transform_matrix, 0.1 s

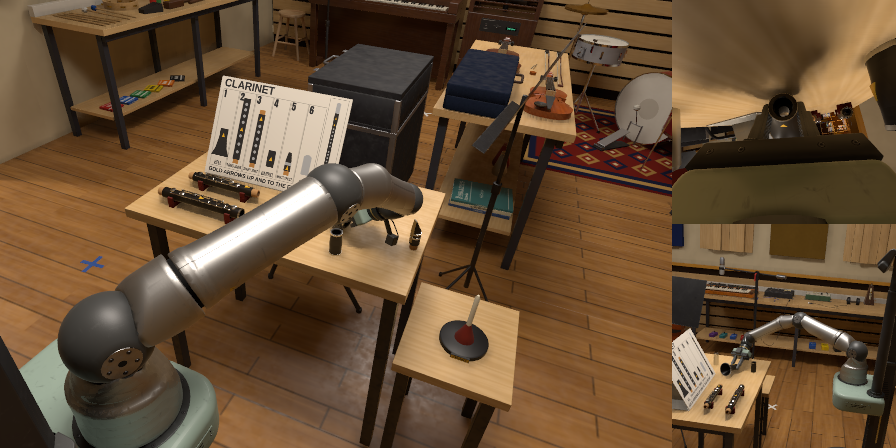R 727 -68 768, 20 77 -61, -94 32 10, 34. Base. Camera -228 -403 1467, 77 28 -58, 38 -92 6
matrix: -0.273 -0.942 0.196 0.727 -0.558 0.321 0.765 -0.068 -0.784 0.099 -0.613 0.768; gripper: 0.034
base: 0.000 0.000 0.000

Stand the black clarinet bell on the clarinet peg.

matrix: -0.272 -0.942 0.197 0.727 -0.557 0.321 0.766 -0.068 -0.785 0.098 -0.612 0.787; gripper: 0.024
